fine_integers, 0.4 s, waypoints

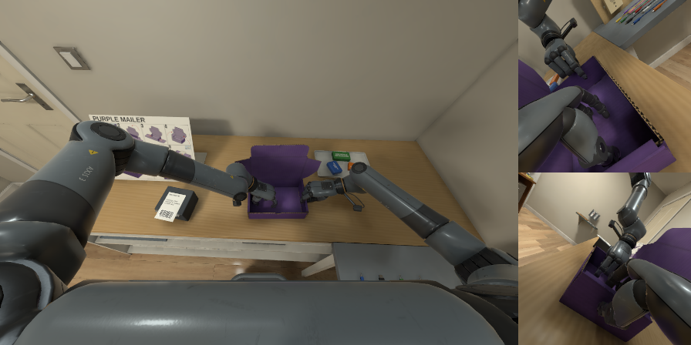R 442 -194 49, 3 39 -92, 4 92 39, 0, tips 17 41 121, 25 60 124, 6 45 63, -14 43 56. L 442 -26 19, 0 -1 -100, 0 100 -1, 32, tips 17 -13 123, 26 -79 125, 6 -44 75, -13 -40 66. Base. Head 0 55. Camera 120 0 711, 58 0 -82, 0 -100 0
44206,-19375,4869,687,30605,6239,0,1662,4082,12055,2467,5966,12379,560,4517,6318,-1355,4270,5644,44185,-2637,1907,68,31409,-141,3179,1678,-1291,12345,2642,-7868,12527,560,-4371,7474,-1308,-3995,6649,0,0,0,16,9589

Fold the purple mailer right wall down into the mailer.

44295,-19093,3996,667,31299,1707,0,1905,5107,11719,2364,4188,11516,560,4518,6317,-1351,4343,5685,44099,-2429,799,71,31427,-64,3004,1684,-1677,12347,2645,-8286,12580,560,-4373,7486,-1312,-3994,6660,3,0,-1,10,9587
